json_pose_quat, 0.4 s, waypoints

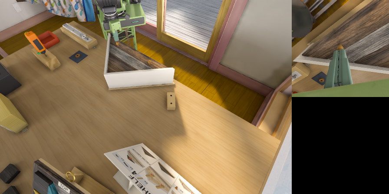R 603 -36 142, 0 0 -100, 96 27 0, 0. Base. Camera 1398 -25 703, -55 9 -83, 23 97 -5
{"arm": {"position": [0.603, -0.036, 0.142], "rotation": [0.002, 0.606, 0.796, -0.001], "gripper": 0.000}, "base": [0.000, 0.000, 0.000]}

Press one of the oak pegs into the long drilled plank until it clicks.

{"arm": {"position": [0.603, -0.036, 0.136]}}
